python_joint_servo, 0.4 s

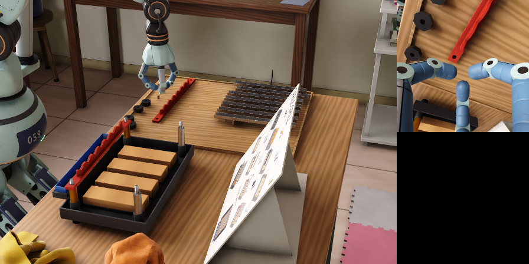R joints -22 17 114 -7 39 26, 389 158 878, 2 -1 -100, 100 2 1, 17, tips 0 -17 132, 14 8 132, -14 8 132. Torso joints 211. Base. Camera 1010 -1247 1585, -30 82 -48, 94 33 -1
arm.servo_j([-0.381, 0.301, 1.987, -0.129, 0.683, 0.453])
arm.gripper.move(0.017)
arm.move_thumb(0.000, -0.017, 0.132)
arm.move_index(0.014, 0.008, 0.132)
arm.move_middle(-0.014, 0.008, 0.132)
torso.move(0.211)
base.move(0.000, 0.000, 0.000)

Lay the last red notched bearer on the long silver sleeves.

arm.servo_j([-0.566, 0.436, 1.835, -0.149, 0.723, 0.659])
arm.move_index(0.014, 0.008, 0.133)
arm.move_middle(-0.014, 0.008, 0.133)
